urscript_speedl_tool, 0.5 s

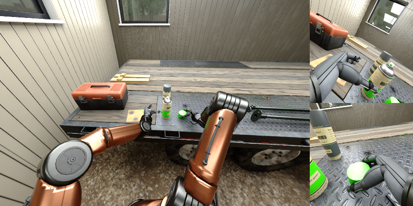R 223 564 618, -71 57 41, 50 1 87, 74, tips 12 -4 104, 18 82 105, 3 83 105, -11 82 103. L 4 438 539, 73 21 66, 67 0 -74, 81, tips 12 11 103, 18 -89 104, 3 -89 105, -11 -90 102. Camera 1418, 0 59 81, 100 0 0

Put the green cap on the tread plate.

speedl(in_tool([0.048, 0.000, -0.083, 0.00, 0.00, 0.00]), a=5) # right
rq_move(0) # right
set_thumb([0.001, 0.003, 0.002]) # right
set_index([0.002, -0.003, 0.002]) # right
set_middle([0.000, -0.003, 0.001]) # right
set_ring([0.000, 0.000, 0.000]) # right
speedl(in_tool([0.000, 0.000, 0.000, 0.00, 0.00, 0.00]), a=5) # left
rq_move(0) # left
set_thumb([0.000, 0.000, 0.000]) # left
set_index([0.000, 0.000, 0.000]) # left
set_middle([0.000, 0.000, 0.000]) # left
set_ring([0.000, 0.000, 0.000]) # left
